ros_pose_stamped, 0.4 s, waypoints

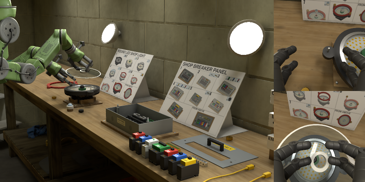R 570 24 196, 64 20 -75, 29 -96 0, 24, tips 18 -22 129, 18 18 128, -18 25 130, -18 -24 130. L 520 181 113, 74 3 -67, 5 -100 0, 96, tips 18 56 146, 18 -56 147, -18 -57 147, -18 56 147. Base. Camera -296 -1898 544, 52 83 -22, 85 -53 0
right_pose: {position: {x: 0.5700, y: 0.0240, z: 0.1960}, orientation: {x: -0.924, y: -0.138, z: -0.353, w: 0.054}}
right_gripper: {position: 0.0240}
right_thumb: {thumb_x: 0.0184, thumb_y: -0.0217, thumb_z: 0.1288}
right_index: {index_x: 0.0184, index_y: 0.0183, index_z: 0.1277}
right_middle: {middle_x: -0.0184, middle_y: 0.0246, middle_z: 0.1303}
right_ring: {ring_x: -0.0184, ring_y: -0.0242, ring_z: 0.1297}
left_pose: {position: {x: 0.5197, y: 0.1806, z: 0.1134}, orientation: {x: -0.913, y: -0.023, z: -0.406, w: 0.008}}
left_gripper: {position: 0.0964}
left_thumb: {thumb_x: 0.0184, thumb_y: 0.0564, thumb_z: 0.1464}
left_index: {index_x: 0.0184, index_y: -0.0560, index_z: 0.1465}
left_middle: {middle_x: -0.0184, middle_y: -0.0567, middle_z: 0.1467}
left_ring: {ring_x: -0.0184, ring_y: 0.0562, ring_z: 0.1466}
base: {forward: 0.0000, left: 0.0000, turn_left: 0.000}

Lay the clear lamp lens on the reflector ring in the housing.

right_pose: {position: {x: 0.5700, y: 0.0239, z: 0.1962}, orientation: {x: -0.924, y: -0.138, z: -0.352, w: 0.054}}
right_gripper: {position: 0.0243}
right_thumb: {thumb_x: 0.0184, thumb_y: -0.0222, thumb_z: 0.1286}
right_index: {index_x: 0.0184, index_y: 0.0180, index_z: 0.1275}
right_middle: {middle_x: -0.0184, middle_y: 0.0174, middle_z: 0.1277}
right_ring: {ring_x: -0.0184, ring_y: -0.0178, ring_z: 0.1277}
left_pose: {position: {x: 0.5175, y: 0.1868, z: 0.1157}, orientation: {x: -0.914, y: -0.023, z: -0.406, w: 0.009}}
left_gripper: {position: 0.0967}
left_thumb: {thumb_x: 0.0184, thumb_y: 0.0560, thumb_z: 0.1471}
left_index: {index_x: 0.0184, index_y: -0.0566, index_z: 0.1469}
left_middle: {middle_x: -0.0184, middle_y: -0.0567, middle_z: 0.1461}
left_ring: {ring_x: -0.0184, ring_y: 0.0574, ring_z: 0.1460}
base: {forward: -0.0001, left: 0.0000, turn_left: 0.000}
